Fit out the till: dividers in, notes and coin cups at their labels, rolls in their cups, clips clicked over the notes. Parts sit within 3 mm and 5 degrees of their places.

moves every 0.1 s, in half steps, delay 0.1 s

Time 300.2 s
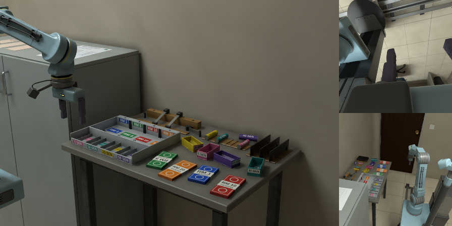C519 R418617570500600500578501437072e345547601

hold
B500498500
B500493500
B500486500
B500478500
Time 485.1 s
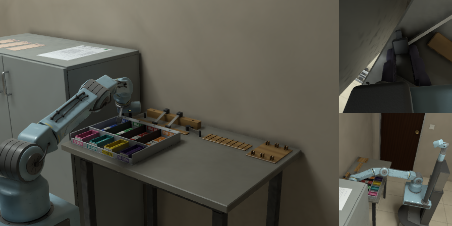C519 R442684750498590544600498509021e425624649

R500470500
R500444500501500502500
R500422500500502504500
R501412497501510511500
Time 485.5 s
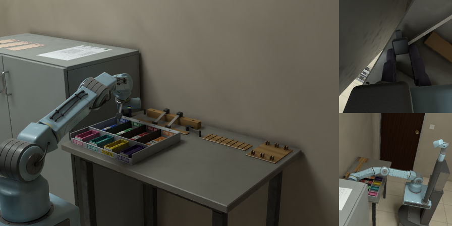C519 R442675750497589545600499508020e424619648

R500412496501518518500
R502426492501522522500
R501446493500524525500
R502462492499526528500
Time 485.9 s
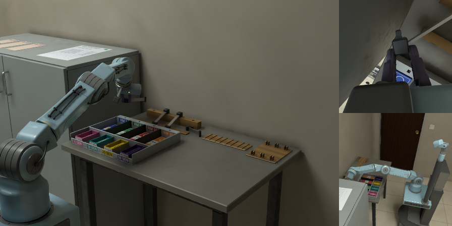C519 R442658749492588546599512495020e424615647

R502470495499526528500
R502474492498526526500
R501478493498526526500
R502482492499526528500
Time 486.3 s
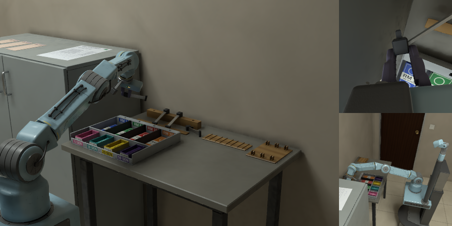C519 R442651747482586548590534473020e426613645

R502486492498524529500
R502488492497524527500
R501490493495524528500
R502492492495524528500
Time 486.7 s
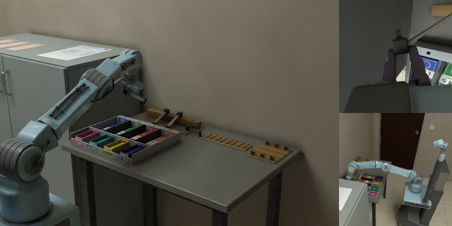C519 R442648746473582550574551456020e429612643

R502494492495524528500
R501494493493522529500
R501494493493522529500
R503498494492522527500
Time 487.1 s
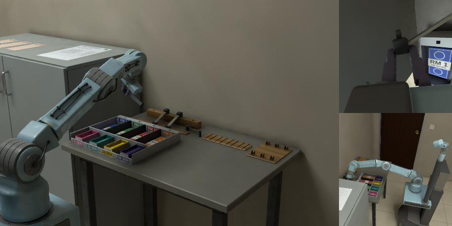C519 R443647744466579551556561444020e432611641

R502496492492524527500
R502498492491522530500e522500486
R502498492491522530500
R502500492490522528500
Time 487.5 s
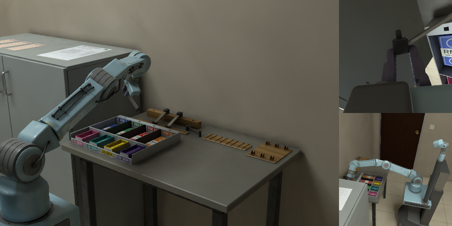C519 R444646742458573554527567431020e436611639

R500500491489520529500
R502500492489520529500
R503500494489520529500
R502500492489518529500
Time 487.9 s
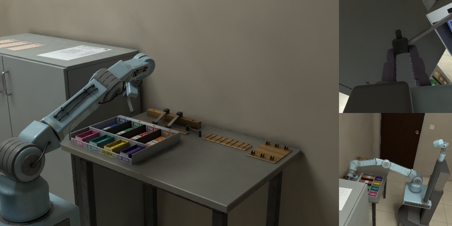C519 R444646741452568554504564423020e439611637

R502502492487518530500
R502504492487518530500
R502504492486518528500
R502504492486518528500
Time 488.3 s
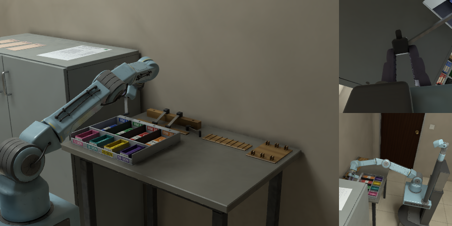C519 R444647739444561555477553418020e442612635

R501504493484516529500
R502506492485516531500
R502508492484516529500
R502510492484516529500
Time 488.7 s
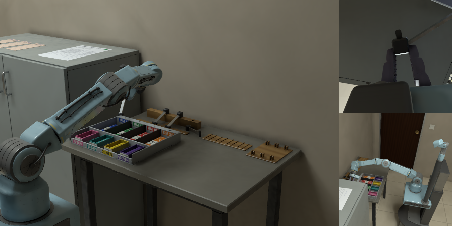C519 R445648737438555556459538417020e445614634

R501514493484514529500
R502520492482514530500
R504524491482514530500
R503528494486510524500
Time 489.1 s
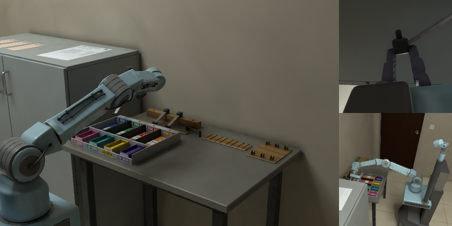C519 R445652735432547556442513420020e448617632

R502532495488508520500
R501534497492506514500
R501530497495504507500
R499522498497502504500
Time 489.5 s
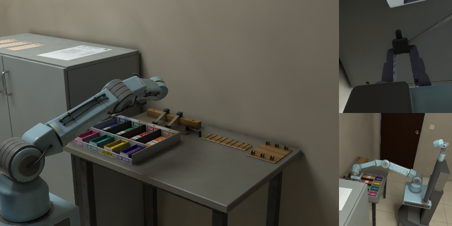C519 R446659735430544557437501422020e450621632

R500514500
hold
R500500500
hold
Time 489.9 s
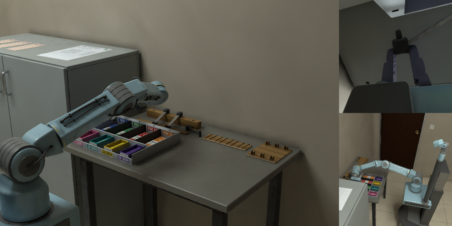C519 R445661735430543557437500422020e450622632

hold
R500508500
R500516500499500498500e504512500
R500524500
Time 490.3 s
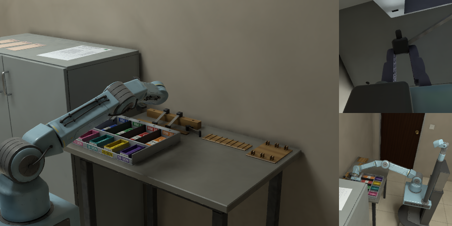C519 R445662735430544557437500422020e450623632

R502524499
R500522500
R500518500
R500516500
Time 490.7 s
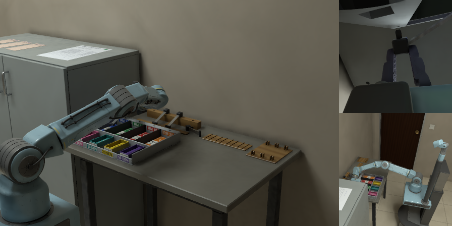C519 R446667735430544557437500422020e451625632

R500516500
R500518500
R500516500
R500514500
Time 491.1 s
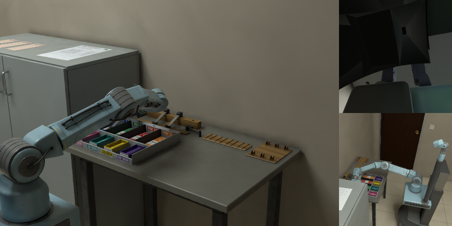C519 R446669735430543557437500422020e451627632

hold
hold
R500524500
R500532500
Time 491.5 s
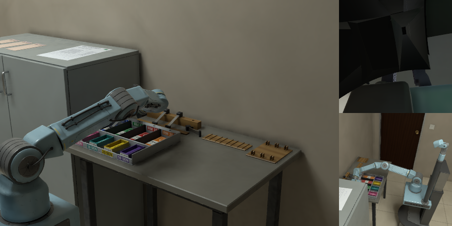C519 R445669734430543557437500422021e452627632

R500540500
R500546500
R500550500495498496500
hold
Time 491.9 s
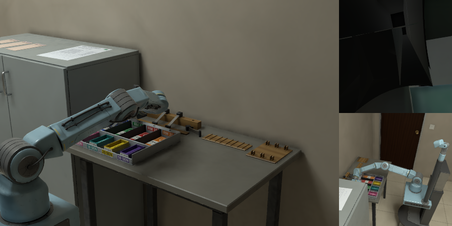C519 R446670735429541557437500422021e452629633

R500540500
R500530500
R500518500
R500508500
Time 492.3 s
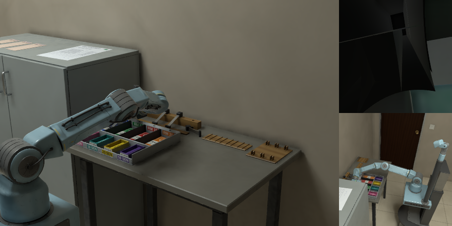C519 R445670735429542557437500422021e451628633

R500506500
hold
hold
R500502500
R500498500
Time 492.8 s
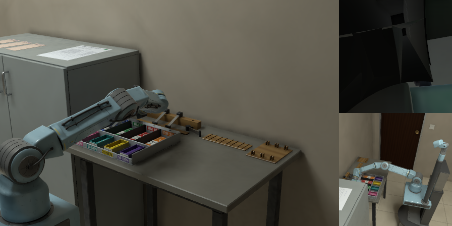C519 R445670735430543557437500422021e451627632

hold
R500496500
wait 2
R500496500499500498513
hold
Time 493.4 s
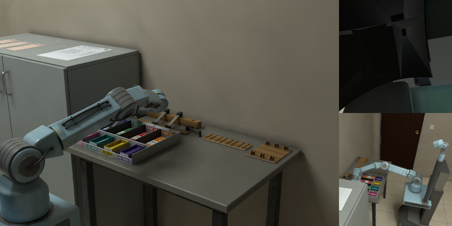C519 R445670735430544556437500422021e451627632

hold
hold
R503494496
R511482494
